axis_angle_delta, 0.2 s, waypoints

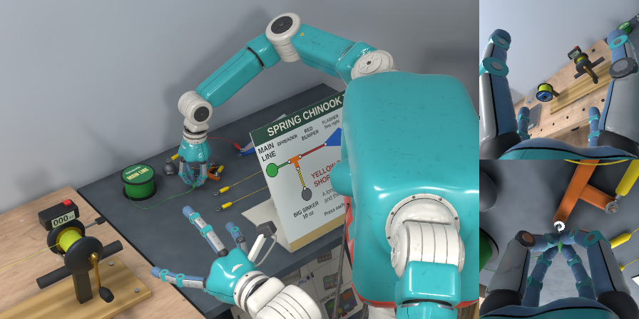R 474 -411 25, 6 5 -100, -63 78 0, 8, tips 0 -9 121, 12 0 121, 0 12 123, -11 0 122. L 394 322 431, 66 -75 -7, -74 -67 5, 126, tips 0 73 123, 73 0 123, 0 -73 123, -73 0 123. Base. Camera 278 1261 1258, 4 -82 -57, -100 -3 -3

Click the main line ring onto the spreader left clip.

right position: 0.1 0.0 0.1; rotation: -0.84 0.54 -0.01 0.4; gripper: 0.0; thumb: 0.0 1.9 -1.4; index: -2.8 0.0 -2.1; middle: 0.0 -3.0 -2.5; ring: 2.9 0.0 -2.4
left position: 0.0 0.0 0.0
base: 0.0 0.0 0.0
